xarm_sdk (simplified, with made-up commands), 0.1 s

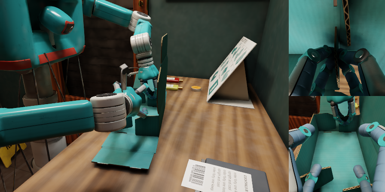R 416 -102 116, -1 97 -23, 72 -15 -67, 83, tips 0 -48 123, 48 0 123, 0 48 123, -45 0 123. L 446 102 53, 25 -1 -97, -68 71 -18, 0, tips 0 6 122, 8 0 123, 0 -7 122, -8 0 122. Base. Camera 563 -654 340, -19 92 -35, 98 20 1
right.set_servo_cartesian([416.5, -101.5, 116.0, -108.8, -44.5, 14.0])
right.set_gripper_position(558)
right.move_thumb(0.0, -47.9, 122.9)
right.move_index(47.5, 0.0, 123.0)
right.move_middle(0.0, 48.4, 122.8)
right.move_ring(-45.1, 0.0, 122.9)
left.set_servo_cartesian([445.9, 102.3, 53.1, -169.6, 9.8, -134.1])
left.set_gripper_position(0)
left.move_thumb(0.0, 6.4, 122.2)
left.move_index(7.8, 0.0, 122.5)
left.move_middle(0.0, -6.7, 121.8)
left.move_ring(-8.4, 0.0, 122.1)
base.move(0.0, 0.0, 0.0)

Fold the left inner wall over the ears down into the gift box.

right.set_servo_cartesian([420.7, -102.8, 102.7, -109.9, -44.5, 15.0])
right.move_thumb(0.0, -47.4, 122.9)
right.move_index(47.9, 0.0, 123.0)
right.move_middle(0.0, 48.3, 122.6)
right.move_ring(-69.1, 0.0, 119.9)
left.set_servo_cartesian([445.5, 101.9, 46.6, -170.3, 9.3, -134.4])
left.move_thumb(0.0, -13.6, 107.3)
left.move_index(-20.2, 0.0, 99.5)
left.move_middle(0.0, 21.4, 98.9)
left.move_ring(19.6, 0.0, 100.1)
base.move(0.1, 0.0, 0.0)
